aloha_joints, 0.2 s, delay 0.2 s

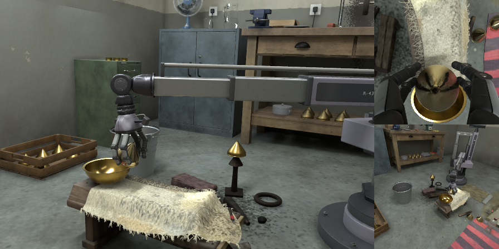R joints 16 228 228 5 -98 -58, 924 -224 324, -11 12 -99, 73 68 0, 60, tips 18 -38 147, 18 38 147, -18 50 147, -18 -49 147. Torso joints 237. Camera 1055 792 662, -29 -93 -21, -96 29 3
[0.275, 0.228, 0.228, 0.090, -1.708, -1.015, 0.48, 0.018, -0.038, 0.147, 0.018, 0.038, 0.147, -0.018, 0.050, 0.147, -0.018, -0.049, 0.147, 0.237]

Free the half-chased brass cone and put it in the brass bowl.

[0.315, 0.263, 0.263, 0.079, -1.705, -1.055, 0.47, 0.018, -0.038, 0.147, 0.018, 0.038, 0.147, -0.018, 0.000, 0.135, -0.018, 0.001, 0.134, 0.238]
